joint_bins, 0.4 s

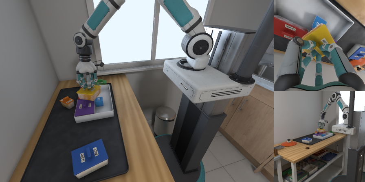R joints 16 36 98 12 43 -92, 619 -125 1051, 9 12 -99, 38 92 15, 26, tips 0 -30 144, 13 -4 145, 12 13 144, -11 11 145, -11 -3 146. Torso joints 826. Base. Camera 476 544 1428, -18 -82 -55, -98 21 1

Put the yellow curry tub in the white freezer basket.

118 112 160 129 121 79 18 128 128 128 128 127 128 128 128 128 128 128 128 128 127 128 128 128 128 128
